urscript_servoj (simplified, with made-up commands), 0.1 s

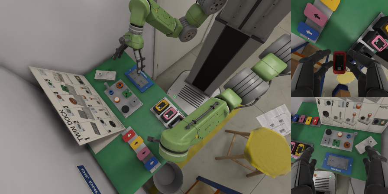R joints 32 -16 34 120 148 141 -166, 450 -320 181, 55 8 -83, 6 -100 -6, 126, tips 18 -74 147, 18 74 147, -18 74 147, -18 -74 147. L joints -14 39 30 31 50 -134 88, 617 59 103, -12 2 -99, -91 -41 10, 44, tips 18 30 147, 18 -30 146, -18 -23 149, -18 23 149. Torso joints 734. Base. Camera 711 18 798, -27 -25 -93, -63 78 -3
right: servoj([0.5511, -0.2858, 0.5970, 2.0925, 2.5749, 2.4568, -2.8965])
right: rq_move(0)
right: set_thumb([0.018, -0.074, 0.147])
right: set_index([0.018, 0.074, 0.147])
right: set_middle([-0.018, 0.074, 0.147])
right: set_ring([-0.018, -0.074, 0.147])
left: servoj([-0.2489, 0.6727, 0.5244, 0.5327, 0.8755, -2.3388, 1.5371])
left: rq_move(166)
left: set_thumb([0.018, 0.030, 0.147])
left: set_index([0.018, -0.030, 0.146])
left: set_middle([-0.018, -0.023, 0.149])
left: set_ring([-0.018, 0.023, 0.149])
set_torso([0.734])
set_base([0.000, 0.000, 0.0000])

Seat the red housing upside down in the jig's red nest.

right: servoj([0.5508, -0.2855, 0.5945, 2.0929, 2.5777, 2.4530, -2.8942])
left: servoj([-0.2627, 0.6702, 0.5327, 0.5380, 0.9915, -2.4917, 1.2842])
left: set_index([0.018, -0.031, 0.146])
left: set_middle([-0.018, -0.014, 0.147])
left: set_ring([-0.018, 0.015, 0.147])
set_base([0.000, 0.000, 0.0001])
